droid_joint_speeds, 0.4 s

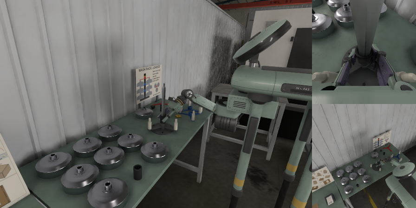R joints 90 71 -69 133 -74 68 -19, 627 -1 81, 40 68 -61, 86 -50 0, 36. Torso joints 602. Base. Camera 116 951 568, 48 -81 -33, -85 -52 2

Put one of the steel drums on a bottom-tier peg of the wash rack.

[0.00, 0.00, 0.00, 0.00, 0.00, 0.00, 0.00, 0.53, 0.000, 0.000, 0.000, 0.000]
